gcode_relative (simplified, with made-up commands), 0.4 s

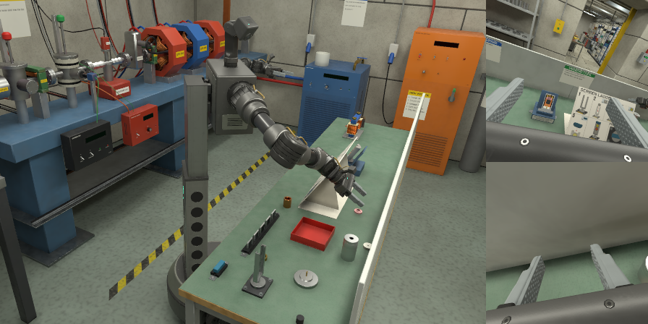R 513 -545 205, 72 -35 -60, -55 -82 -18, 62. L 473 416 484, 72 -69 -7, -68 -72 14, 110. Base. Camera -287 -1776 1009, 21 88 -44, 98 -21 5

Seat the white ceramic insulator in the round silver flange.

T1 G91 G1 X-2.4 Y-14.7 Z-93.2 A-4.3 B5.1 C-9.4 S61.6
